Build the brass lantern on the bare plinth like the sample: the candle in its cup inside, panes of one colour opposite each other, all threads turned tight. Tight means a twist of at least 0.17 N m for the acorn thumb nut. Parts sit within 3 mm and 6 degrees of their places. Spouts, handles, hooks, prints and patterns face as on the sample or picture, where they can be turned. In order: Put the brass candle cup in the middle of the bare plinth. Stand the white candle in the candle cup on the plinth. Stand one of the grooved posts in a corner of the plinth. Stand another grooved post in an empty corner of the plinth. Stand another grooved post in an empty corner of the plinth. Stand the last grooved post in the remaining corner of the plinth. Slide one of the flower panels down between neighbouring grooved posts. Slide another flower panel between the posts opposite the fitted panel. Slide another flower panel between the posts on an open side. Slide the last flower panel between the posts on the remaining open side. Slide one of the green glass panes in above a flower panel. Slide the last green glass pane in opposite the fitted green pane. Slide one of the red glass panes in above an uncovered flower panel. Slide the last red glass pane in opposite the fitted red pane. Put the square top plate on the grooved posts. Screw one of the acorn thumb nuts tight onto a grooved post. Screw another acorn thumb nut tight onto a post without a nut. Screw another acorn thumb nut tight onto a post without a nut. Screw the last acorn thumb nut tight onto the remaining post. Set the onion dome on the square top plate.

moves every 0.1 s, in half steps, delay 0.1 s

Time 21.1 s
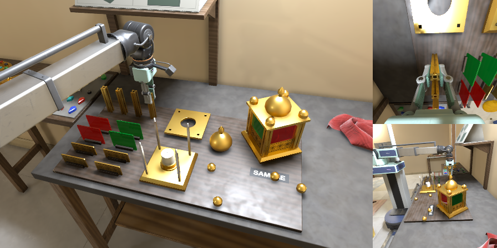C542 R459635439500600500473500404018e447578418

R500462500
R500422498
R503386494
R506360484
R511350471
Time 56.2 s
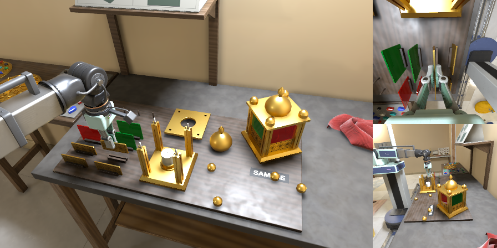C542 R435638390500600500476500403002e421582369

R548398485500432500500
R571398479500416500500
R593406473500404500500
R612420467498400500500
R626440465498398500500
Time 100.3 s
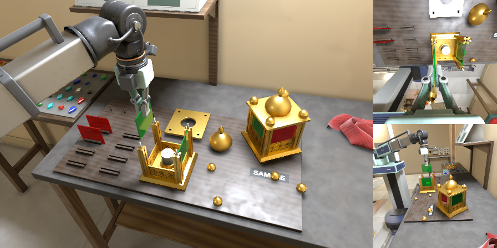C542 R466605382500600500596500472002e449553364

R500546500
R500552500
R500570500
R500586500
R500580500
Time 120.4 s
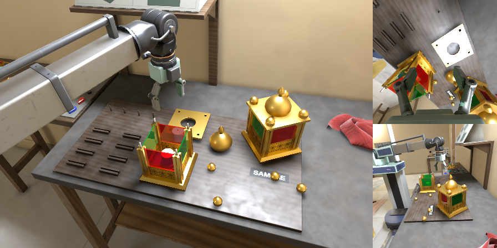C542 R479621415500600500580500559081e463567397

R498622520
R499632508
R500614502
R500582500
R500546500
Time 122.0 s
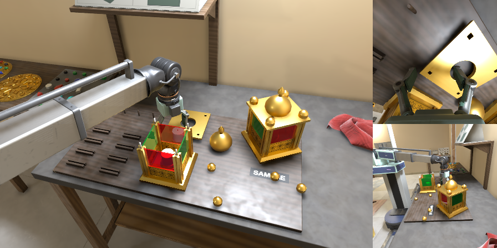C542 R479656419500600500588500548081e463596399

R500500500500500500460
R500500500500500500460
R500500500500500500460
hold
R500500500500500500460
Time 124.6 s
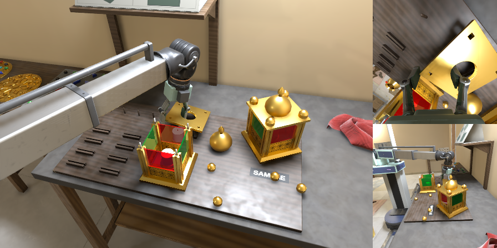C542 R480643419477597488585526546066e476586407

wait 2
R500492500
hold
R500492500503500494500
R500492500
R500486500
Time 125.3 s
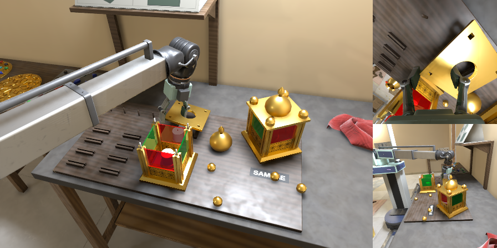C542 R480643419478597488585525546066e476586407

R500476500
R500458498
R498438496
R497414490
R496396481
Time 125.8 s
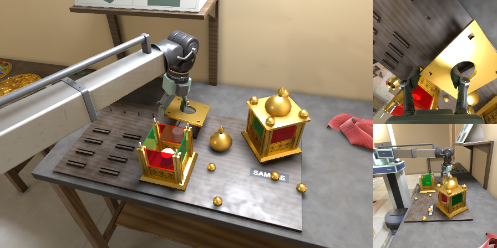C542 R480636419478597488585525546066e476581407

R490384463
R484380442
R475392413
R467410390
R463436372
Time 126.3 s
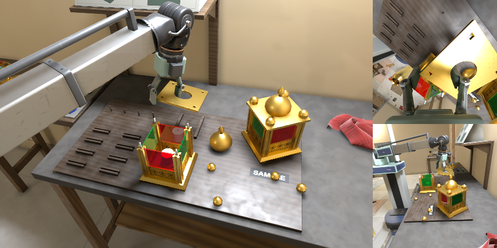C542 R477614408479597488585524546066e473562398

R460454365
R461468369
R466474382
R472482403
R478490423
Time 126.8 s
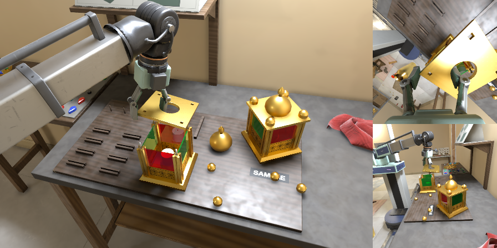C542 R468606379479597488585524546066e462554368

R485498448
R491504471
hold
hold
hold
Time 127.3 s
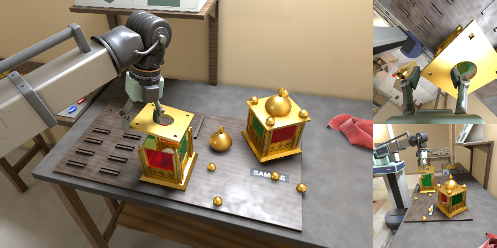C542 R466607372478597488585525546066e460555362

R500494498
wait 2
R500494500
hold
R500500500
R500508500
R500516500
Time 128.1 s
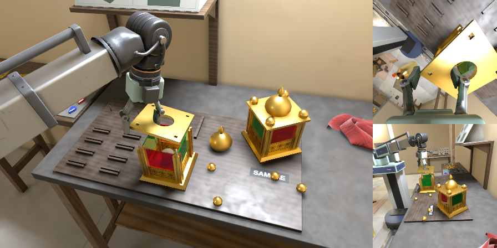C542 R466608372478597488585525546066e460555362

R500520500
R500524500
R498526500505500494500
R498528500507500491500
R496528498507500487500
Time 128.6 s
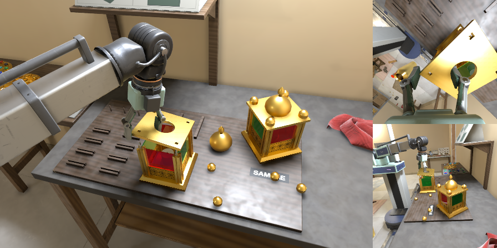C542 R466614372479597488585524546066e460560362

R496526498510500481500
R496524498510500479500
R496522498512500477500
R498522498512500477500
R498520498512500479500
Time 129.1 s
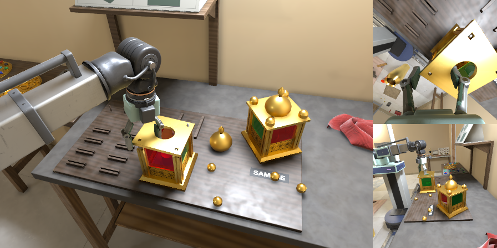C542 R465621372491600495587510548066e452566357

R498516500510500481500
R498510500508500485500
R500506500507500489500
R500500500505500492500
hold
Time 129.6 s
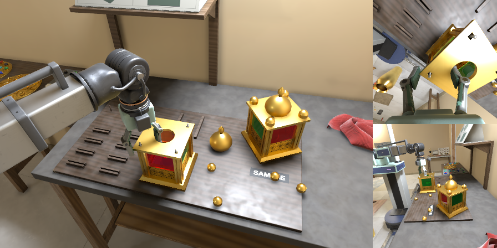C542 R465625372500600500588500548066e447569354

hold
R500500500500500500512
hold
hold
hold
hold
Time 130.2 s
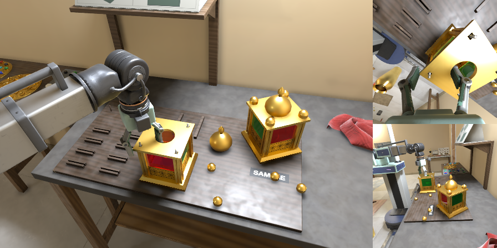C542 R465625372500600500588500548079e447569354

hold
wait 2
R500484500
R500464500
R500428498
R507402495500498500464
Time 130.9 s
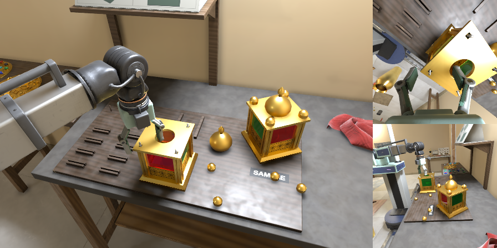C542 R465622372500600500588500548078e447567354

R534404483500488500500
R566428469500474500500
R597476454500460500500
R616514444500448500500
R625544438500442500500
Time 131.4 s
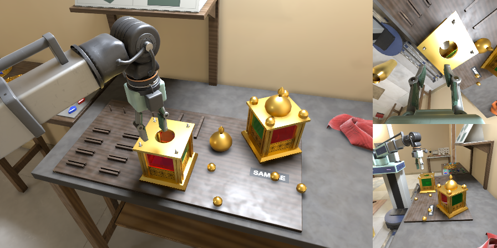C542 R476607366500600500579500561042e455554351

R627554437500440500500
R625564436500440500500
R619572440498442498500
R606592449498444498500
R587608457498450498500
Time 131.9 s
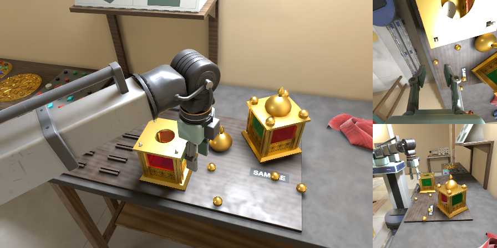C542 R505622352500600500543500590042e483566339

R557624472500466500500
R530626485500482500500
R511604495
R502574498
R500538500500500498500
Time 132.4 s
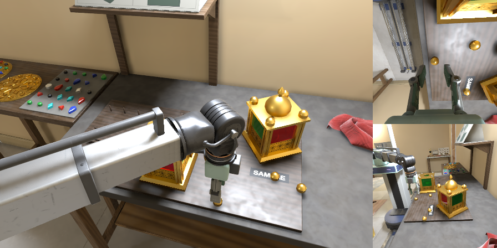C542 R512644348499600500528500596042e490584336

R500516500
hold
hold
R500514500
R500528500
R500540500
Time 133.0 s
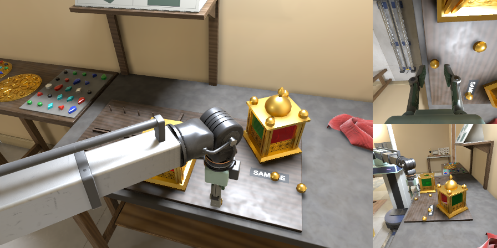C542 R512649348500600500528500596042e490590336

R500542500
R500528500
R500514500
hold
R498502500500500500460
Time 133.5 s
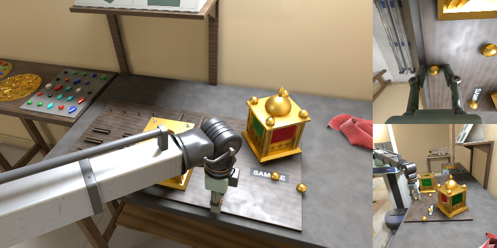C542 R512655348500600500528500596042e490595336

R500502500500500500460
R500500500500500500460
R500500500500500500469
hold
hold
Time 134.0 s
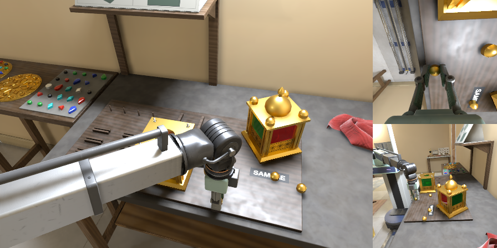C542 R512655348500600500528500596024e490595336

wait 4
R500482500
R500460500500498500500
R498420502500490500500
R494384503500478500500
R485358509500460500500
R472348515500442500500
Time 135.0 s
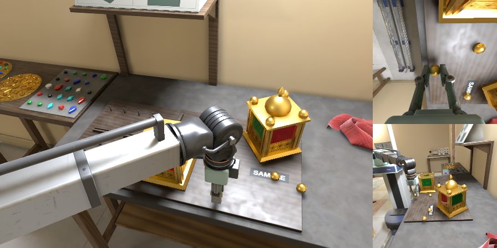C542 R512644349500600500524500597024e490585336

R447360531500430500500
R421380546500426500500
R397414560500428502500
R389444565500436502500
R408476555500454502500
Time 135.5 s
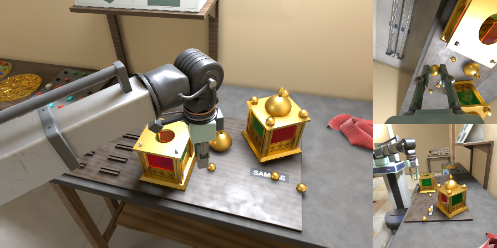C542 R497615357500600500472500596024e474560344

R436498540500474500500
R468506521
hold
hold
R500500500
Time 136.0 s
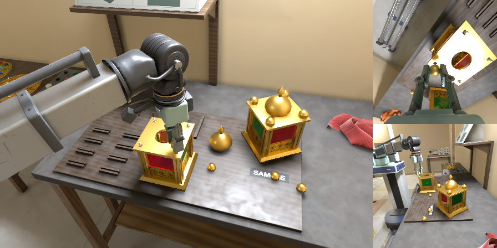C542 R487614363500600500457500590024e467560348

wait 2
R498510500
R498520500
R500528500
R500528500
hold
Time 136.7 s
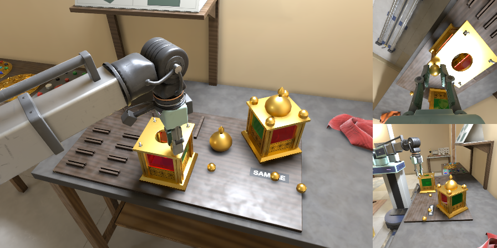C542 R486617363500600500457500590024e467563348

R500508500
hold
hold
R500502500500546500500
R500502500500592500500
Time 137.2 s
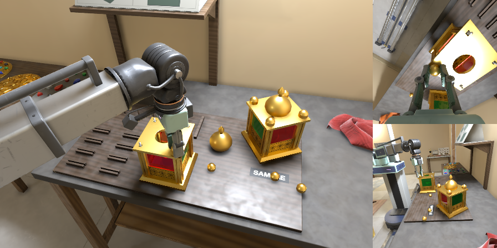C542 R486619363500600500462500592024e467564348

R500502500500628500500
R500502500500640500500
R500502500500644500500
R500502500500646500500
R500502500500646500500
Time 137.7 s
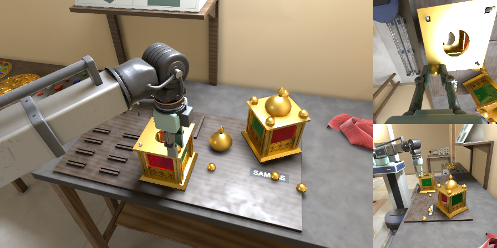C542 R486619363500600500555500584024e467564348

R500502500500646500500
R500502500500644500500
R500502500500644500500
R500502500500644500500
R500502500500646500500
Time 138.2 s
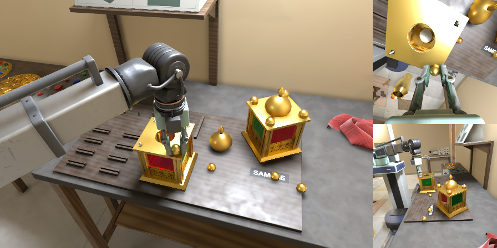C542 R486619363500600500600500494024e467564348

R500502500500646500500
R500502500500646500500
R500502500500644500500
R500502500500644500500
R500502500500644500500
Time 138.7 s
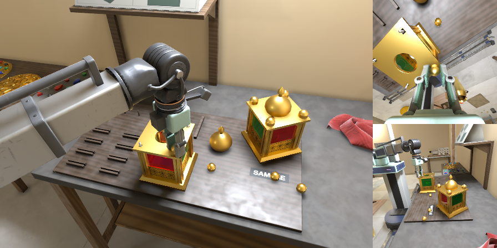C542 R487619363500600500545500411024e467564348

R500502500500646500500
R500502500500646500500
R500502500500646500500
R500502500500644500500
R500502500500644500500
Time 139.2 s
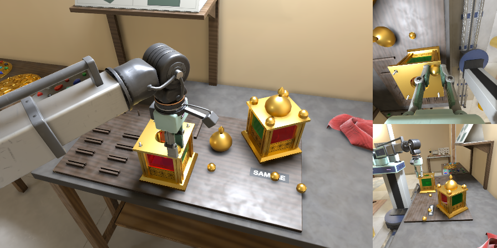C542 R487619363500600500454500411024e467564348

R500502500500644500500
R500502500500646500500
R500502500500646500500
R500502500500646500500
R500502500500644500500
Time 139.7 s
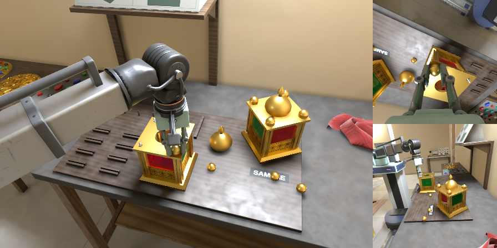C542 R486619363500600500400500506024e467564348

R500502500500638500500
R500502500500598500500
R500502500500554500500
hold
hold
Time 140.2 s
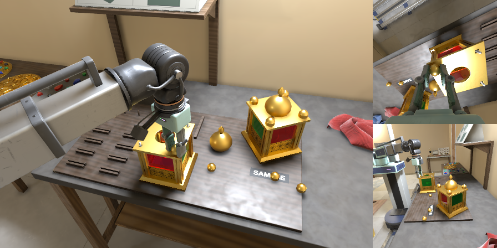C542 R486619363500600500423500563024e467564348

hold
hold
R500502500500454500510
R500502500500408500500
R500502500500370500500
R500502500500360500500
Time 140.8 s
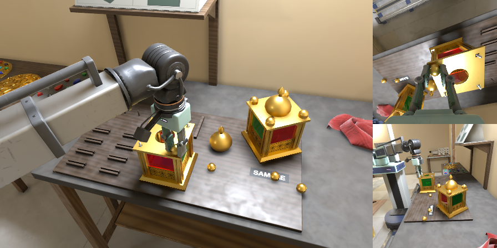C542 R486619363500600500408500538034e467564348

R500500500500358500500
R500500500500356500500
R500500500500356500500
R500500500500356500500
R500500500500356500500
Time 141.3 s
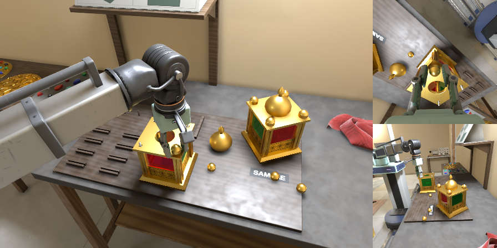C542 R486619363500600500420500440034e467564348

R500500500500356500500
R500500500500356500500
R500500500500358500500
R500500500500358500500
R500500500500356500500
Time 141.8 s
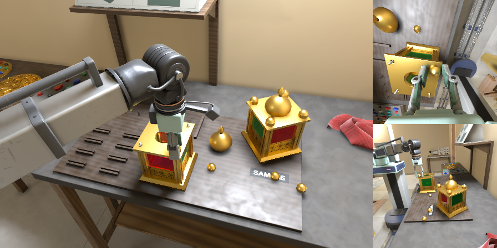C542 R486619363500600500502500400034e467564348

R500500500500356500500
R500500500500356500500
R500500500500356498500
R500500500500356498500
R500500500500356498500
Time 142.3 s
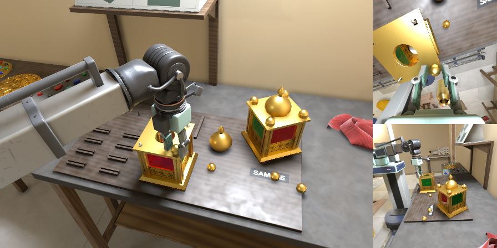C542 R486619363500600500592500461034e467564348

R500500500500358500500
R500500500498358500500
R500500500498356500500
R500500500500356500500
R500500500500356500500
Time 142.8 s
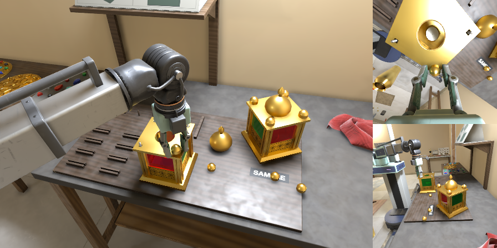C542 R486619363500600500580500560034e467564348

R500500500500356500500
R500500500500356500500
R500500500500356500500
R500500500500372500479
R500500500500450500500
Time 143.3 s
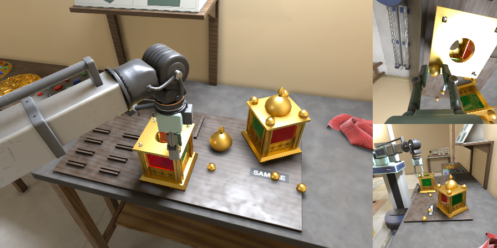C542 R486619363500600500488500599034e467564348

R500500500500540500500
R500500500500608500500
R500500500500634500500
R500500500500642500500
R500500500500644500500
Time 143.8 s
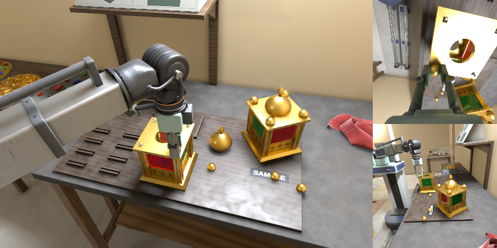C542 R486619363500600500517500599024e467564348

R500500500500644500500
R500500500500644500500
R500500500500644500500
R500500500500644500500
R500500500500644500500
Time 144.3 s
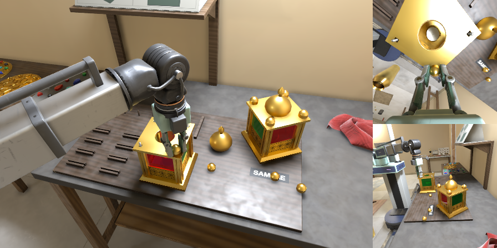C542 R486619363500600500597500525024e467564348

R500500500500644500500
R500500500500644500500
R500500500500642500500
R500500500500642500500
R500500500500644500500
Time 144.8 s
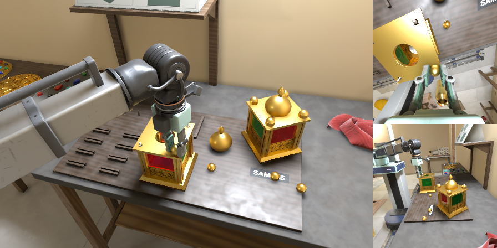C542 R487619363500600500570500429024e467564348

R498500500500644500500
R498498500500644500500
R498498500500644500500
R498498500500644500500
R500498500500644500500
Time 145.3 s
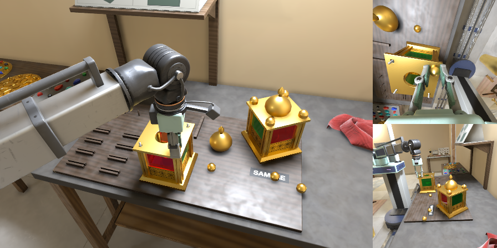C542 R487619363500600500473500404024e467564348

R500498500500644500500
R500498500500644500500
R500498500500644500500
R500498500500644500500
R500498502500644500500
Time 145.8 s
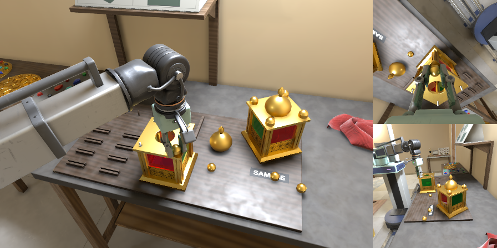C542 R487619363500600500406500465024e467564348

R500498502500644500500
R500498502500636500500
R500498500500596500500
R500498500500552500500
hold
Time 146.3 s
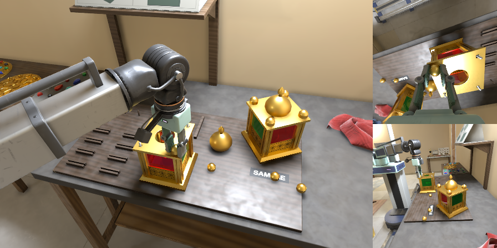C542 R486619363500600500419500558024e467564348

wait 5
R500496500
hold
hold
R500496500500454500510
R500496500500406500500
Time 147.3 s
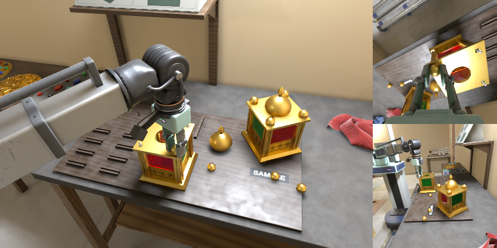C542 R486619363500600500421500561024e467564348

R500496500500370500500
R500498500500360500500
R500500500500358500500
R500500500500356500500
R500500500500356500500
